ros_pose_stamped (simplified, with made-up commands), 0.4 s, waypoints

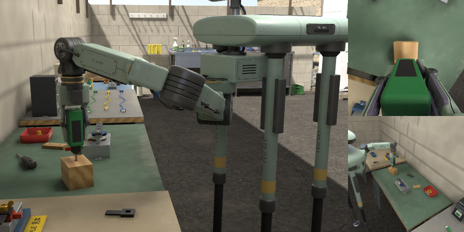R 678 -55 151, 0 0 -100, -100 -1 0, 41. Base. Camera 940 1078 444, -45 -87 -21, -89 46 0
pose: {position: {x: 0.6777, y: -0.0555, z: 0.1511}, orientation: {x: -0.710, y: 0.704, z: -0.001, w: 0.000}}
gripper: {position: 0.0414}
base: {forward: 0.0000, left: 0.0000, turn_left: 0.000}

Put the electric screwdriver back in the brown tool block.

pose: {position: {x: 0.6776, y: -0.0555, z: 0.1512}, orientation: {x: -0.710, y: 0.704, z: 0.000, w: 0.001}}
gripper: {position: 0.0576}
base: {forward: 0.0000, left: 0.0001, turn_left: 0.000}
